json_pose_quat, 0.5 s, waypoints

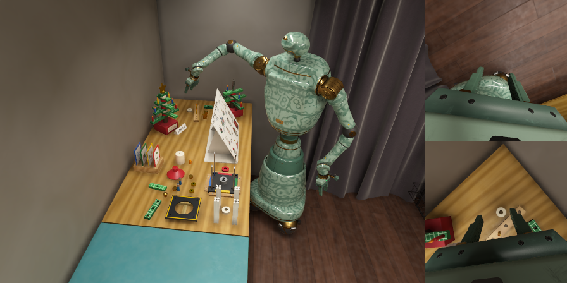R 283 -745 963, 10 -40 -91, -98 -21 -1, 59. L 24 339 496, -5 19 -98, 100 2 -4, 54. Base. Camera 1631 933 1954, -57 -60 -56, -72 69 0
{"right": {"position": [0.283, -0.745, 0.963], "rotation": [0.129, 0.761, -0.614, 0.168], "gripper": 0.059}, "left": {"position": [0.024, 0.339, 0.496], "rotation": [0.085, -0.699, -0.708, -0.052], "gripper": 0.054}, "base": [0.000, 0.000, 0.000]}

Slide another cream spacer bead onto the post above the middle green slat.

{"right": {"position": [0.280, -0.752, 0.828], "rotation": [0.116, 0.818, -0.530, 0.194]}}
